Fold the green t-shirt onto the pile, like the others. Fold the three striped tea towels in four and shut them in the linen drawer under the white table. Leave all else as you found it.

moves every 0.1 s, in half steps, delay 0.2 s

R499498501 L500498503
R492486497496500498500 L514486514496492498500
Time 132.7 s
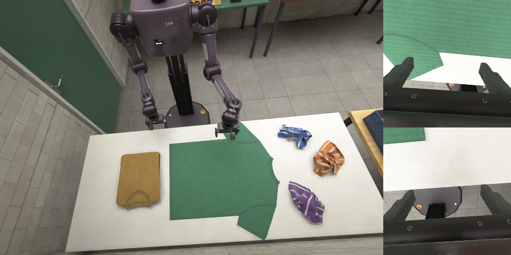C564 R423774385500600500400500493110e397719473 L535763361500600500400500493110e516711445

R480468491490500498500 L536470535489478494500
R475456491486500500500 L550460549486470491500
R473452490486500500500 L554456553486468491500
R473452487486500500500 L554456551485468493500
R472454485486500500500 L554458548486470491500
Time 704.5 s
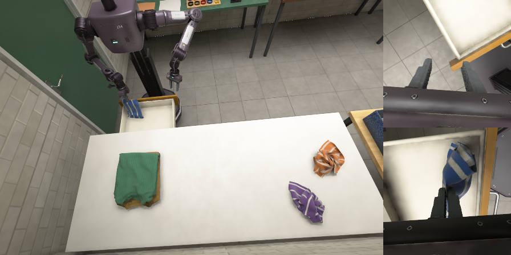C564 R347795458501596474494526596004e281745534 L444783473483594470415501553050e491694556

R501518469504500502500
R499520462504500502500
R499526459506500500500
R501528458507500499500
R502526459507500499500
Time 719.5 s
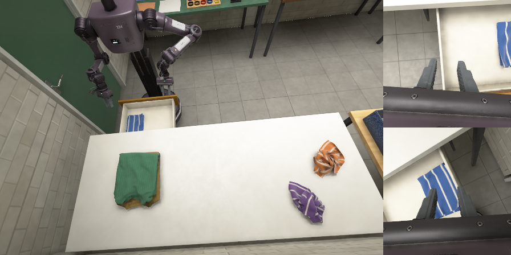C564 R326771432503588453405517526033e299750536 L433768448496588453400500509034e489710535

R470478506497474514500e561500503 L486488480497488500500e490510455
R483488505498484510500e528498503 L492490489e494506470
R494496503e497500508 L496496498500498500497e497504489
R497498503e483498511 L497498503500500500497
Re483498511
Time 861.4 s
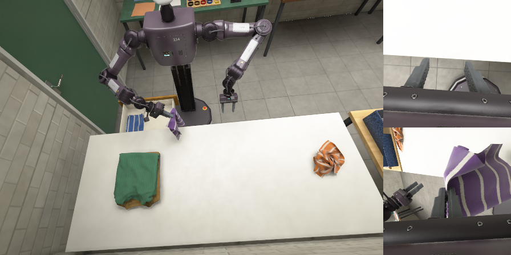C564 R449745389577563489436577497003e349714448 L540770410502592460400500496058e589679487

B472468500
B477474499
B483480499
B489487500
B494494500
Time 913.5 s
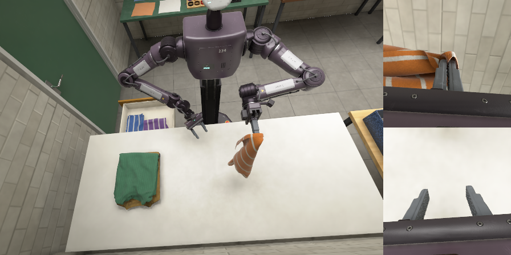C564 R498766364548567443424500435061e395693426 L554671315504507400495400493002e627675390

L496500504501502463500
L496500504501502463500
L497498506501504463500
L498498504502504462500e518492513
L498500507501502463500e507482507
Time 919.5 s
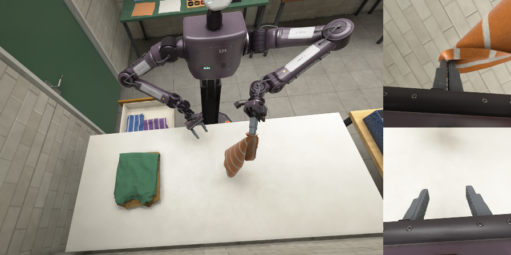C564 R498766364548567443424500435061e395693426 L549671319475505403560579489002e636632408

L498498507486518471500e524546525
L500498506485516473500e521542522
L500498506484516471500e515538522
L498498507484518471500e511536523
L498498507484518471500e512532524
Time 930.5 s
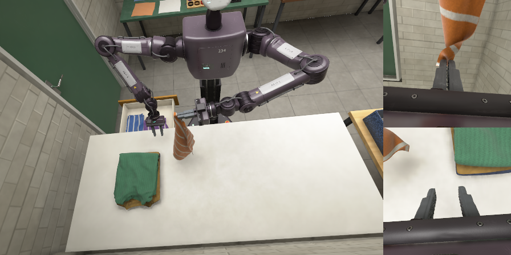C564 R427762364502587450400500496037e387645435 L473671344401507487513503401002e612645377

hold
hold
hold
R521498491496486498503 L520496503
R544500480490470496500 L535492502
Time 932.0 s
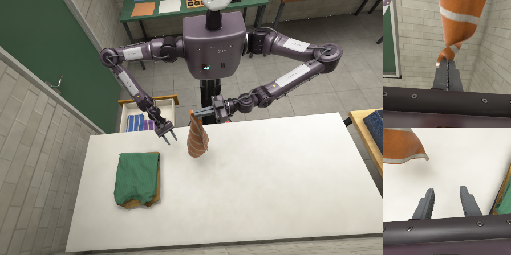C564 R452763351540575447420501440042e386660431 L493667344401507485515504401002e626644389

R546502481492468491500 L537494504
R541502480495470489500 L535494502
R539504480497472489500 L534494504500498500500
R539506482497470489500 L532496502
R539504482496470487500 L532496502
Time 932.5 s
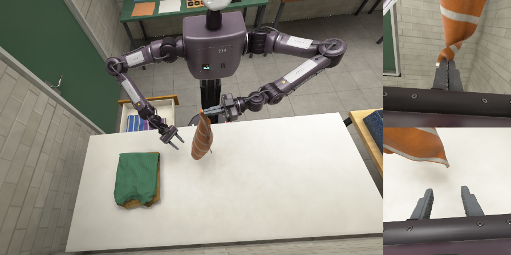C564 R465764345561567458442502419046e388672427 L503666344402507484516504401002e633645397

R539504482496472487500 L534496504499498501500
R539504482496472487500 L534494504
R539504482496470487503 L534494504
R539504482496470487500 L534494504501500501500e511498523
R537504484496472487500e538530439 L534496501501498501500e511500523
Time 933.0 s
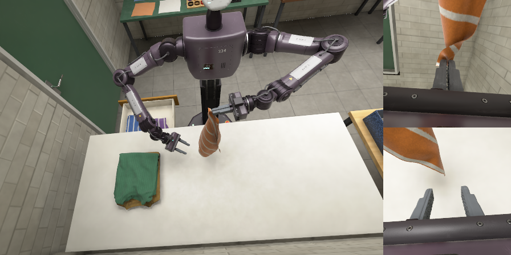C564 R475765339579556475467505406046e393686419 L512665344402506482518503402002e639646404

R536504482497472489500 L532494502
R536504482496472490500 L531494503
R537504484495470489500 L532496502499498501500
R536504485496470487500 L534494504
R536504485496472487500 L534494504
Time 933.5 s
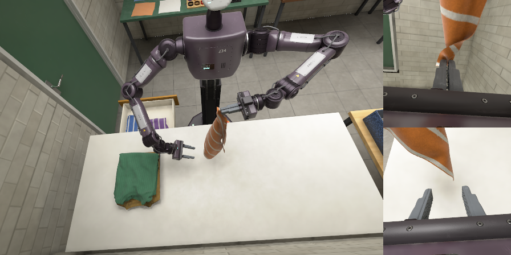C564 R485767334589546498496503400049e404694402 L521664344402506481519504402002e643648412

R533504485497474489500 L531496503
R519500490497484494500 L517498503500498500500
hold
L497496506
R496498504500500500500
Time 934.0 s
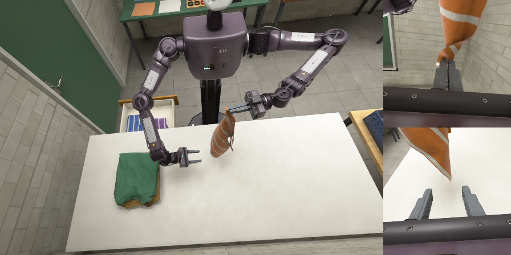C564 R493768329592537516517500401049e422693383 L528663343402505479521504402002e645650419

hold
hold
L501500501
hold
hold
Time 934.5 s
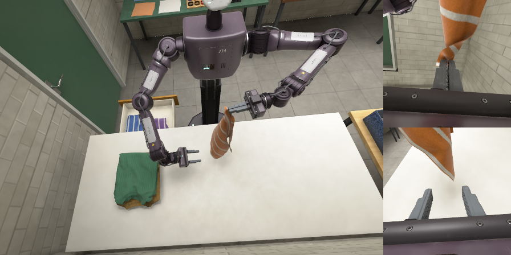C564 R492768329591537516517500401049e422693383 L528663344402505479521504402002e645650419

R500498506
hold
hold
L501500501
hold
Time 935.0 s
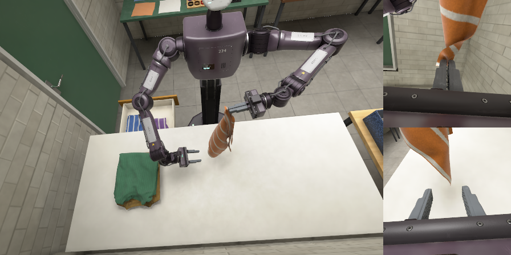C564 R493768330591537516517500401049e422693383 L528663344402505479521504402002e645650419

hold
hold
hold
hold
hold
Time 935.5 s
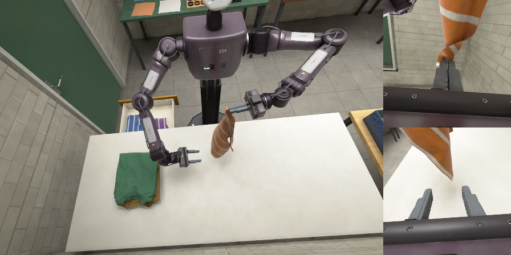C564 R493768329591537516517500401049e422693383 L528663344402505479521504402002e645650419

hold
hold
hold
hold
hold
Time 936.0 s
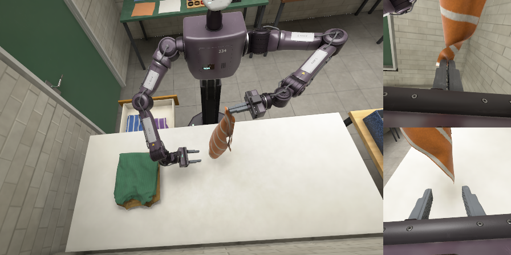C564 R493768329591537516517500401049e422693383 L528663344402505479521504402002e645650419

hold
hold
hold
hold
hold
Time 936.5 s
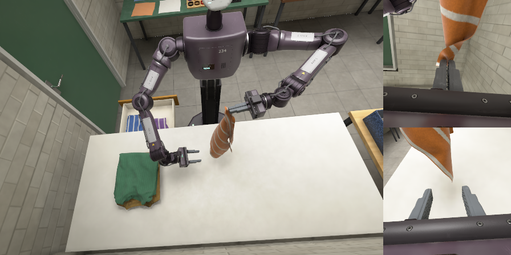C564 R493768329591537516517500401049e422693383 L528663344402505479521504402002e645650419

hold
hold
hold
hold
hold
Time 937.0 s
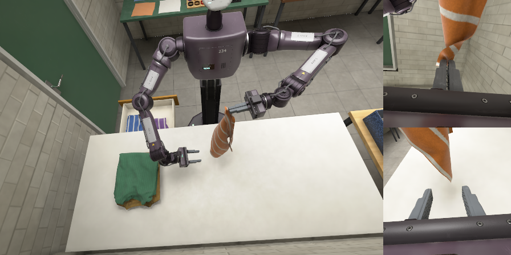C564 R493768329591537516517500401049e422693383 L528663344402505479521504402002e645650419

hold
hold
hold
hold
hold
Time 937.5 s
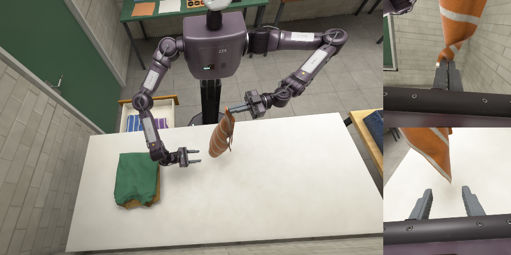C564 R493768329591537516517500401049e422693383 L528663344402505479521504402002e645650419

hold
hold
hold
hold
hold
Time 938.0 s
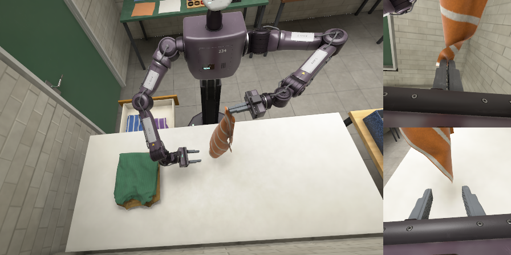C564 R493768329591537516517500401049e422693383 L528663344402505479521504402002e645650419

hold
hold
hold
hold
hold
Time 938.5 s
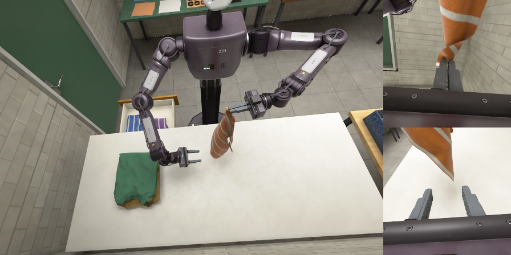C564 R493768329591537516517500401049e422693383 L528663344402505479521504402002e645650419

hold
hold
hold
hold
hold
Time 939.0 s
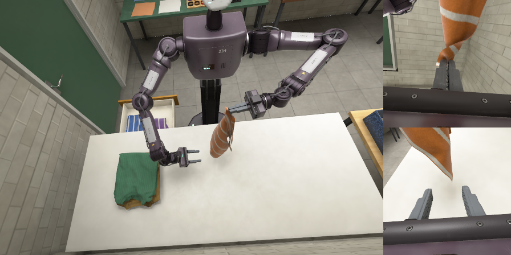C564 R493768329591537516517500401049e422693383 L528663344402505479521504402002e645650419

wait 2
R528514506502510490500
R556532510502518482497
R565540513502522479500
R562536510502522479500
R554526507500514486500
R545514504500506494496
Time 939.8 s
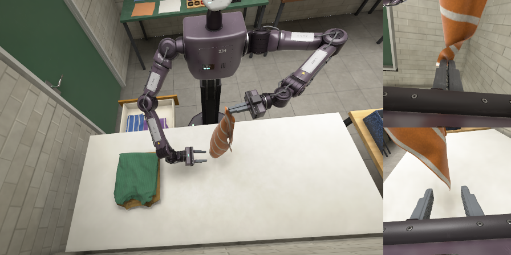C564 R502774331596527506506500400046e425703388 L528663344402505479521504402002e645650419

R540508501
R538508502
R540506504 L498498504
R537506504
R523502503
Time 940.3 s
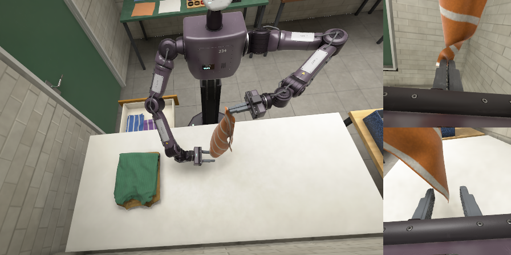C564 R515779331598520500500500400042e433710390 L528663344402505479521504402002e645650419

hold
hold
hold
hold
hold
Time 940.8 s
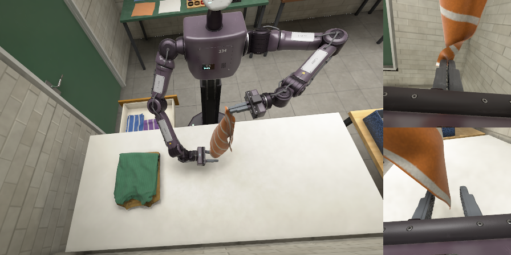C564 R521780331598520500500500400042e436711389 L528663344402505479521504402002e645650419

R497498503
hold
hold
hold
R499498501500500500492
hold
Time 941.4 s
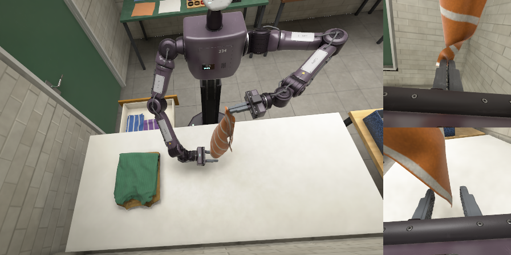C564 R520780331598521500500500400042e436711389 L528663344402505479521504402002e645650419

hold
hold
R498496504500500500492
hold
R497498503500500500492
hold
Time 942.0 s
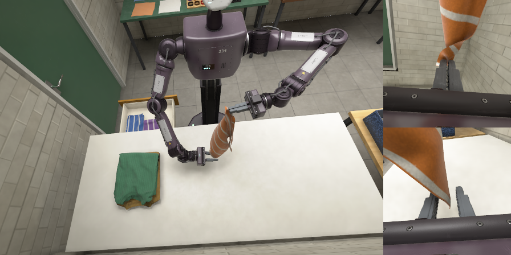C564 R520780331598521500500500400028e436711389 L528663344402505479521504402002e645650419

R500498503500500500492
hold
R500498503500500500495
hold
R500498503497500500497
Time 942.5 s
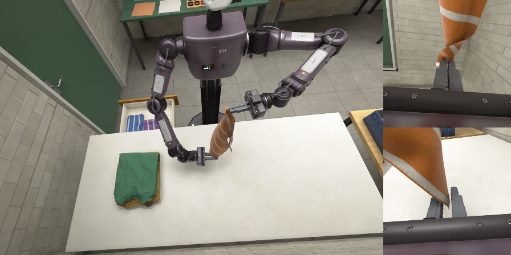C564 R520780331598521500500501400012e436711389 L528663344402505479521504402002e645650419

hold
R497498503500500500500
hold
hold
hold
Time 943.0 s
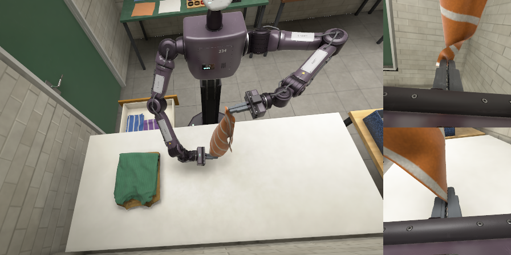C564 R520780331598521500500500400002e436711389 L528663344402505479521504402002e645650419

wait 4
R473488504500506503500 L514506500499498499500
R445478503501510507500 L533514496500496497500
R432476504501512510500 L538514499500494497500
R435476504500512508500 L535514499500494497500
R436476503500512508500 L537516498502494496500
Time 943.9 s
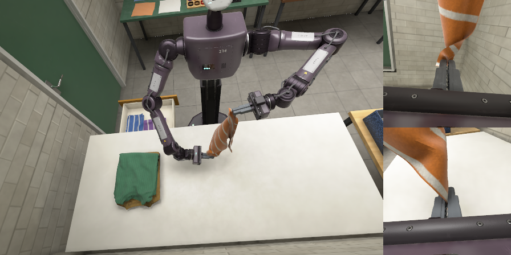C564 R513777331597525495495501400002e428710393 L533665343403506477523504403002e646652422

R441478502500512508500 L538518494502494496500
R452480502493512513500 L535522494502494496500
R463478499483512517500 L530528496500494494500
R467476501480512519500 L528528498500494494500
R469478502478512521500 L528528498503494494500
